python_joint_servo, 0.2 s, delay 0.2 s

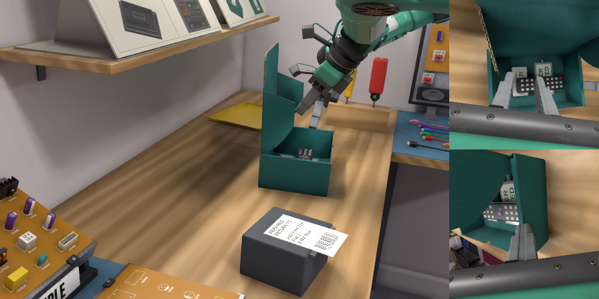R joints 65 69 -91 103 -71 44 -163, 531 -309 90, 14 58 -80, 4 -81 -58, 0. L joints 92 6 -108 102 55 -66 95, 554 -126 186, 49 -20 -85, -25 -96 9, 31. Torso joints 663. Base. Camera 525 917 468, 18 -92 -36, -98 -21 5
right.servo_j([1.140, 1.210, -1.595, 1.796, -1.241, 0.768, -2.844])
right.gripper.move(0.000)
left.servo_j([1.607, 0.097, -1.878, 1.776, 0.961, -1.160, 1.658])
left.gripper.move(0.031)
torso.move(0.663)
base.move(0.000, 0.000, 0.000)

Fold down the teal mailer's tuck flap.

right.servo_j([1.128, 1.194, -1.611, 1.782, -1.270, 0.750, -2.836])
left.servo_j([1.757, 0.040, -1.842, 1.672, 1.320, -1.146, 0.932])
left.gripper.move(0.044)
torso.move(0.666)
